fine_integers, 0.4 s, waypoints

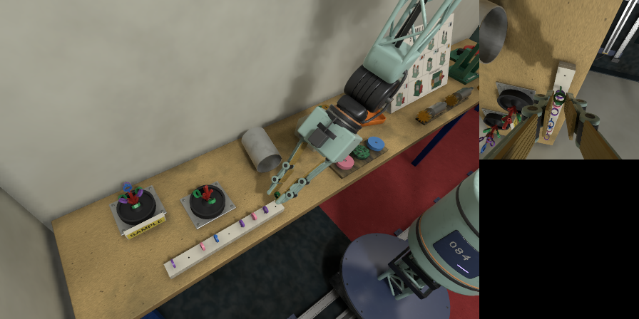R 531 -397 94, 60 0 -80, -7 100 -5, 22. Camera 865 -146 718, -38 -50 -78, -84 54 5
53136,-39676,9425,-1145,24924,-322,2176

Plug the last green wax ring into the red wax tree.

55678,-42174,10540,-10820,24233,-2741,2171
